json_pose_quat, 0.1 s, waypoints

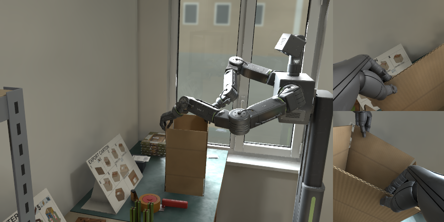R 484 33 1172, 9 23 -97, 100 -2 9, 0, tips 12 31 105, 17 40 105, 4 43 104, -10 43 103, -23 45 93. L 686 204 1173, 12 -26 -96, -99 -3 -12, 0, tips 13 -33 104, 18 -43 106, 3 -43 104, -10 -42 102, -24 -43 91. Base. Camera 309 1803 1714, 22 -94 -26, -97 -24 2
{"right": {"position": [0.484, 0.033, 1.172], "rotation": [0.052, -0.705, -0.698, -0.115], "gripper": 0.000, "thumb": [0.012, 0.031, 0.105], "index": [0.017, 0.040, 0.105], "middle": [0.004, 0.043, 0.104], "ring": [-0.010, 0.043, 0.103], "little": [-0.023, 0.045, 0.093]}, "left": {"position": [0.686, 0.204, 1.173], "rotation": [0.049, 0.705, -0.694, 0.134], "gripper": 0.000, "thumb": [0.013, -0.033, 0.104], "index": [0.018, -0.043, 0.106], "middle": [0.003, -0.043, 0.104], "ring": [-0.010, -0.042, 0.102], "little": [-0.024, -0.043, 0.091]}, "base": [0.000, 0.000, 0.000]}

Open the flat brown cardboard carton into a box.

{"right": {"position": [0.517, -0.020, 1.172], "rotation": [0.051, -0.712, -0.690, -0.118], "thumb": [0.017, 0.064, 0.086], "index": [0.015, 0.025, 0.097], "middle": [0.004, 0.038, 0.101], "ring": [-0.009, 0.036, 0.099], "little": [-0.023, 0.041, 0.091]}, "left": {"position": [0.683, 0.255, 1.173], "rotation": [0.059, 0.702, -0.699, 0.124], "thumb": [0.017, -0.065, 0.086], "index": [0.015, -0.021, 0.095], "middle": [0.004, -0.036, 0.100], "ring": [-0.010, -0.038, 0.100], "little": [-0.023, -0.042, 0.091]}}
